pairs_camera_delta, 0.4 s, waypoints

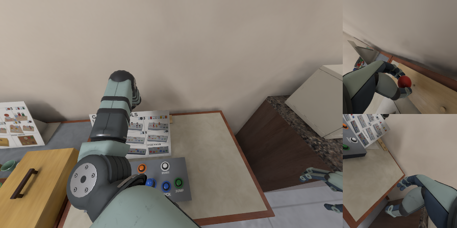R 408 218 321, 0 65 76, -24 -74 63, 53, tips 13 6 105, 20 72 105, 5 72 105, -8 34 55. L -336 25 845, 0 65 76, 97 17 -15, 28, tips 13 -16 105, 20 -56 105, 5 -57 106, -8 -36 47. Base. Head 36 49. Camera 1519, 0 -65 -76

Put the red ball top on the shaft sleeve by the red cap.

R: position x=+0 y=+1 z=-1 rotation rx=-0.1 ry=-0.1 rz=-0.5 thumb thumb_x=+0 thumb_y=+0 thumb_z=+0 index index_x=+0 index_y=+0 index_z=+0 middle middle_x=+0 middle_y=+0 middle_z=+0 ring ring_x=+0 ring_y=+0 ring_z=+0 | L: position x=+0 y=-64 z=-83 rotation rx=-0.1 ry=+0.0 rz=+0.0 grip=-14 thumb thumb_x=+1 thumb_y=-17 thumb_z=-4 index index_x=-1 index_y=+6 index_z=-2 middle middle_x=+0 middle_y=+9 middle_z=-3 ring ring_x=+0 ring_y=+0 ring_z=+0 | base forward=+0 left=+0 turn_left=+0.0
